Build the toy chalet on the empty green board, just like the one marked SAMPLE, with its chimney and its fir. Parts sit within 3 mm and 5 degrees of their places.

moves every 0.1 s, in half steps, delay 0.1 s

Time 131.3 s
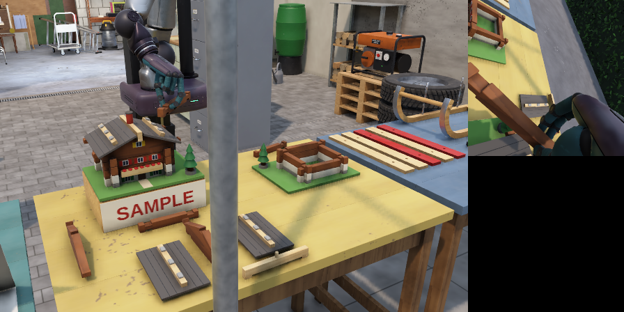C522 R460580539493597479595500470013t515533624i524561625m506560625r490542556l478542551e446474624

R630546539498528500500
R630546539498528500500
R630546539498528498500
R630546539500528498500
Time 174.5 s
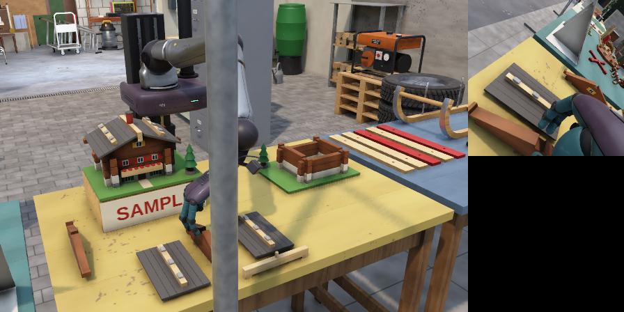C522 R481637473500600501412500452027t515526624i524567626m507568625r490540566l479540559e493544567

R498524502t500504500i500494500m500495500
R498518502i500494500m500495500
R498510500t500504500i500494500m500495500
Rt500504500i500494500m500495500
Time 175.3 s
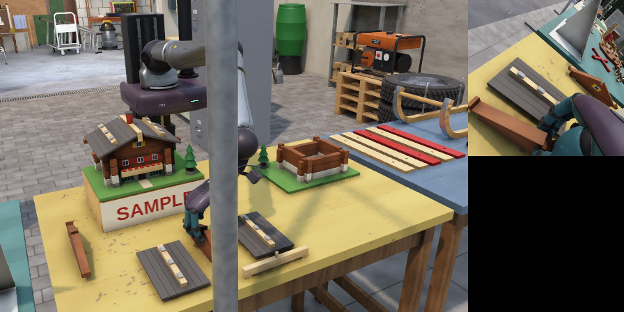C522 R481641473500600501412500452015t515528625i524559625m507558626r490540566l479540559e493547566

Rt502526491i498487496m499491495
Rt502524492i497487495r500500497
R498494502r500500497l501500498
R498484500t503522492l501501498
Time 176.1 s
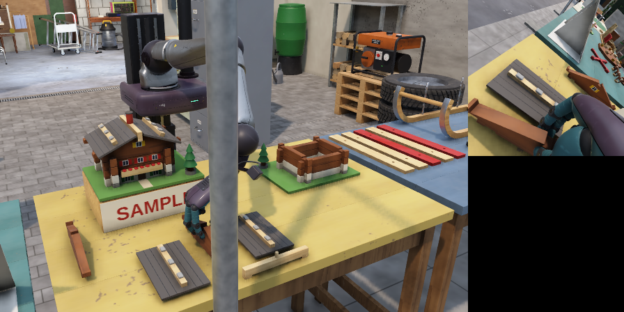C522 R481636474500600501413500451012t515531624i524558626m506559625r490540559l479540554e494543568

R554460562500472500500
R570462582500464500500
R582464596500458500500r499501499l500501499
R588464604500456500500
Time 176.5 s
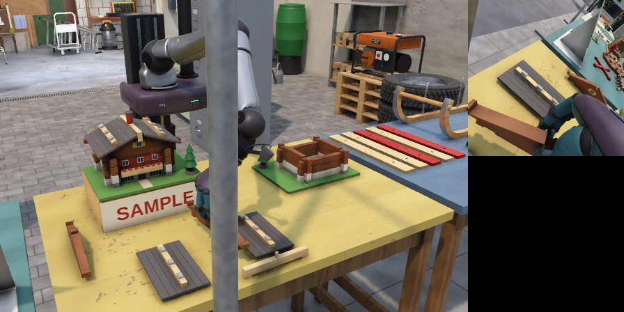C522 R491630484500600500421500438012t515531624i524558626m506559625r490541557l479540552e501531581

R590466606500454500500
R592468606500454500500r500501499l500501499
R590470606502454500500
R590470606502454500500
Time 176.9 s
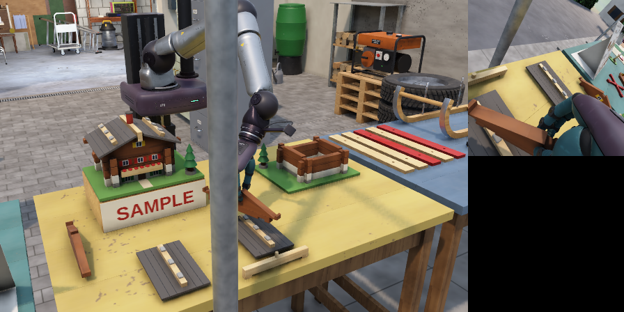C522 R508624503500600500443500418012t515531624i524558626m506559625r490542556l478542551e505521598

R590470606502454500500
R592470606500452500500
R592472606500454500500
R592472606500454500500
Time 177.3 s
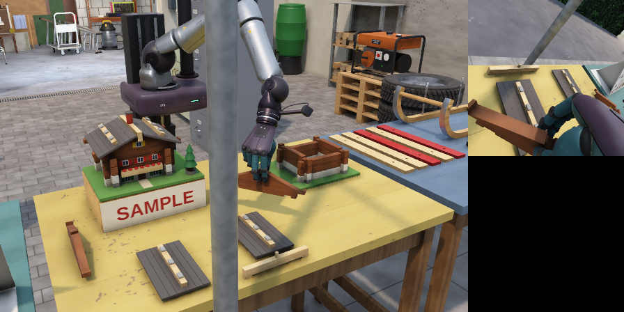C522 R522620518499600500464500407012t515531624i524558626m506559625r490542556l478542551e505513612

R590470606500454498500
R590470606500454498500
R590470606502454498500
R592470606502452500500
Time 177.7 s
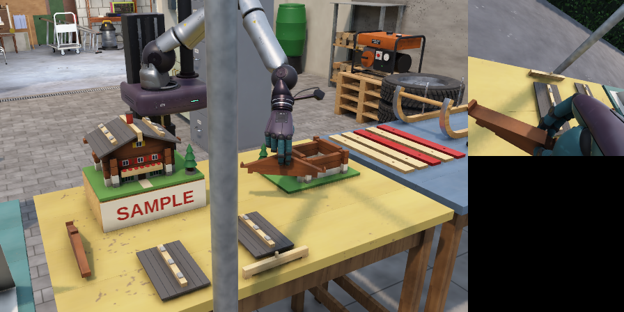C522 R538615535500600500490500401012t515531624i524558626m506559625r490542556l478542551e503507624

R592472606500452500500i497485494r500501500
R590476606500452500500
R593484608500454500500
R592490606500454500500
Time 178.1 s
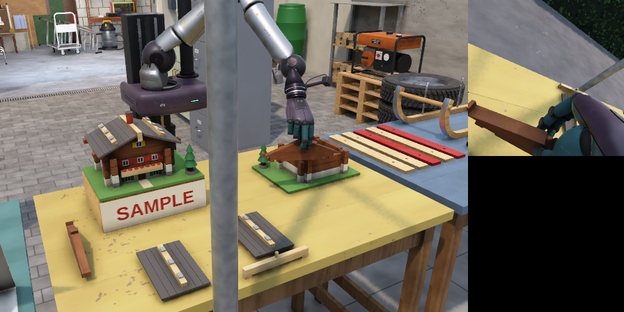C522 R554611553499600500517501402012t514531624i525557626m506559625r490543556l478542551e500504631

R586498600500456500500
R576502590500460498500
R558508572502468498500t505522493i496486494
R540512548502478498500
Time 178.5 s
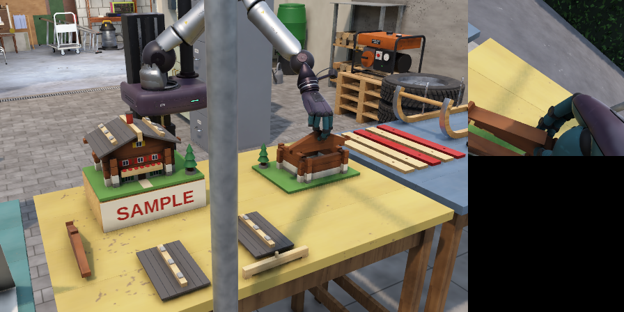C522 R569611568499600500541500409012t514531624i525557626m506559625r490543556l478542551e500504635

R522514528
R508516514500494500500
R502512506
hold
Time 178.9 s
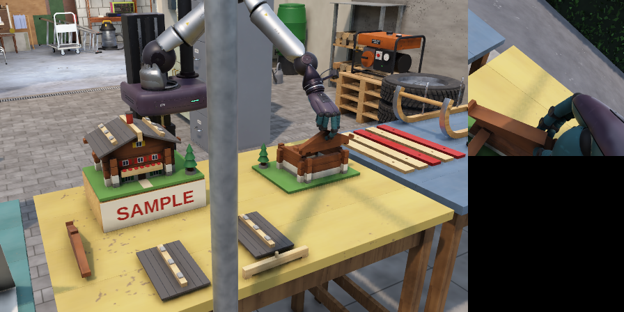C522 R573614573499600500548501412012t515530624i524557626m506558625r490543556l478542551e502506635

hold
hold
hold
R498502498504508500500
R498506496506512500500t505523492i496485494m499492497
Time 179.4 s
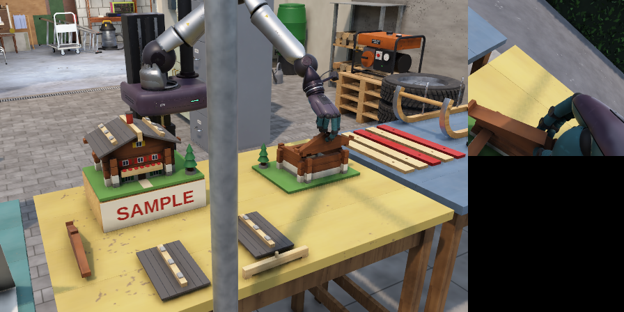C522 R573615573499600500548501412012t515530624i524557626m506558625r490543556l478542551e502506635

R498512496506512500500
R496516498
R498516500
R498514502
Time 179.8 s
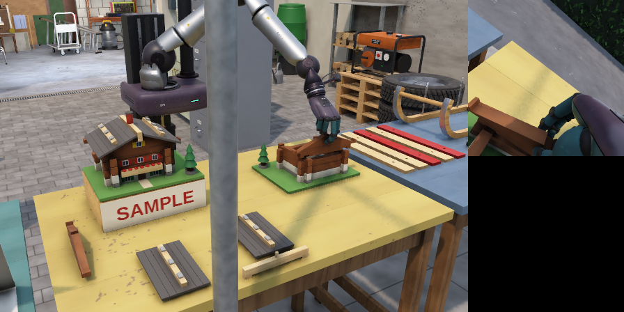C522 R573617573499600504543504410013t515530624i523558626m506558625r490543556l478542551e504508634

R498510500
R496508500
R496508500
R496510502
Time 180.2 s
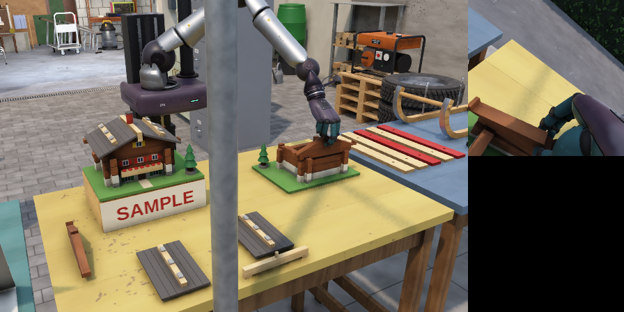C522 R574619572500600503542503410012t515530624i523557626m506558625r490543556l478542551e504509634

hold
R496508502t503523492
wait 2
R496498500
R496488500500500500500
R496480500
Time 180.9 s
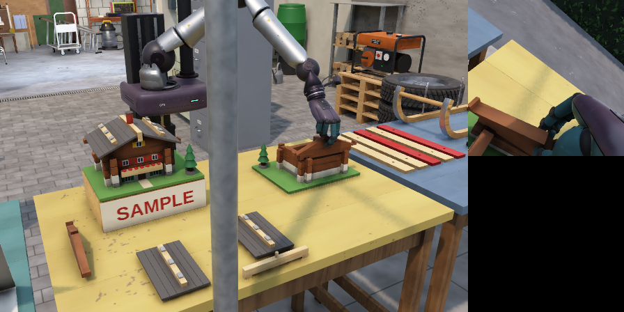C522 R574619573499600504542503409012t515530624i523558626m506558625r490543556l478542551e504509634

R496476500500500498500
hold
R498488502
hold
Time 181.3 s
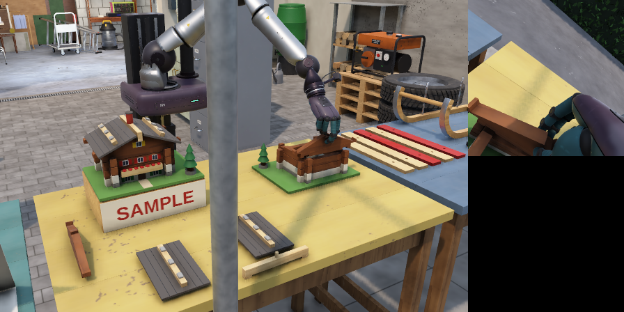C522 R574616572500600504542503409012t515530624i523558626m506558625r490543556l478542551e503507634

hold
hold
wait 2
R496500502498496500500
R496504502496492500500
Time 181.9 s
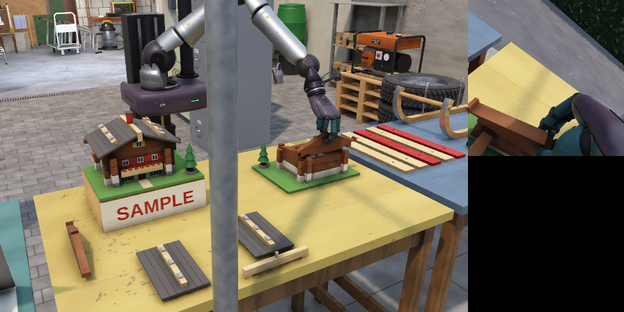C522 R574616573500600503543503410012t515530624i523558626m506558625r490543556l478542551e503507634

R496510502496492500500
R496512502
R498514502
R498512502
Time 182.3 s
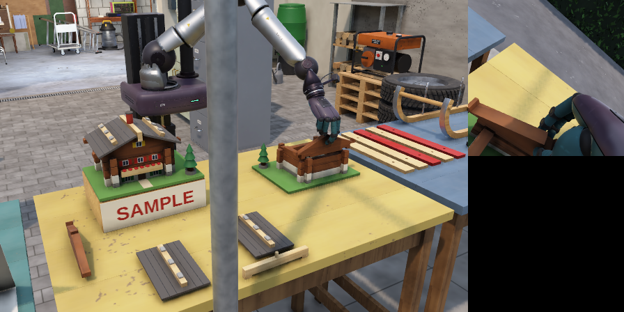C522 R574618573500600502546502411012t515530624i523558626m506558625r490543556l478542551e504508634

R498510502
R496508500
R496506500t502522493i498484493m500493497
hold
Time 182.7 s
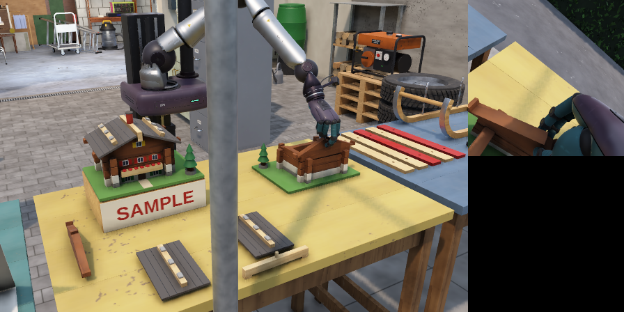C522 R574620573500600502546502411012t515530624i523557626m506558625r490543556l478542551e504509635

hold
hold
R498500502t502518495i497488496m500495498
R498502502t501506499i499496499m500498500
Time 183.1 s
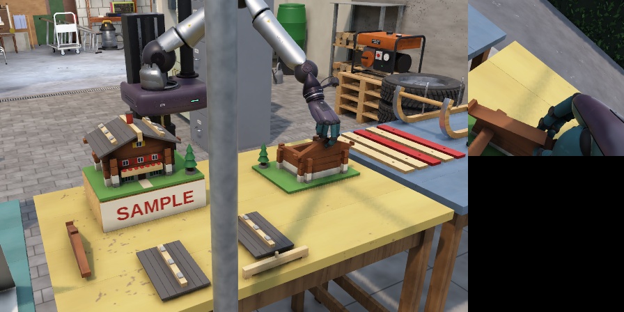C522 R574620573500600502546502411013t515530625i525557626m506558625r490543556l478542551e505509635

Rt500499500i500501500m500501500
Rt500497500i500503500m500503500
Rt500495499i500505499m500505499
Rt500493499i500511499m500510499r500498504l500498504
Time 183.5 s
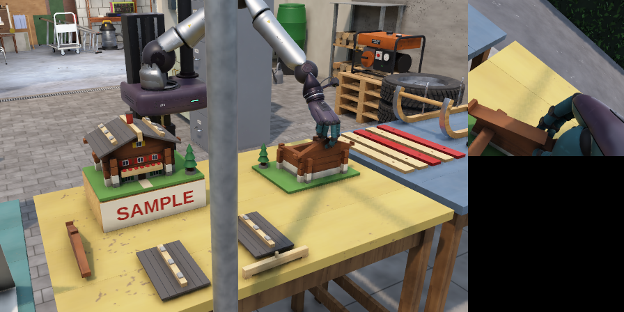C522 R574620573500600502546502411019t514527625i525560626m506561625r490543556l478542551e505510635

Rt500497500i499509500m500508500r500499503l500499503
Rt500501500i499506500m500504500r500498507l501498506
Ri499501500r500500504l500500503
Rr500500504l500500503
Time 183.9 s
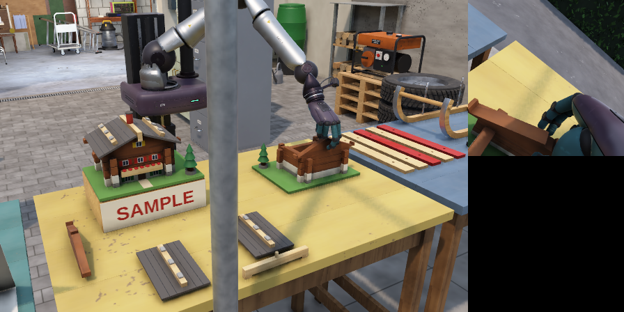C522 R574620573500600502546502411028t515525624i524568625m506568625r490541562l478540556e505510635

R496496500r500500502l500500502
Rr500500502
hold
Rr500500502l500500501
Rr500499501
Rr500499501
Rl501499501
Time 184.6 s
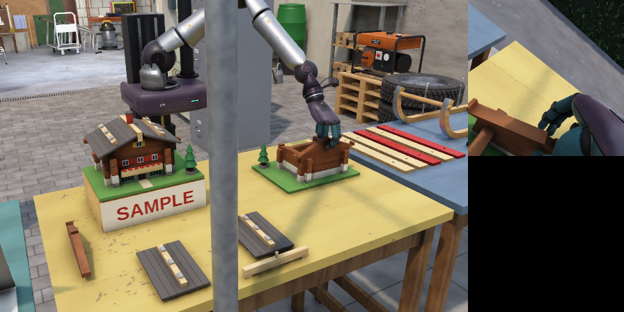C522 R574620573500600502546502411028t515525624i524568625m506568625r490540566l478539559e505509635

R498494500t500495500i500505500m500505500
R498484500
R498466500e484480490
R496446502i500501500
R490440498
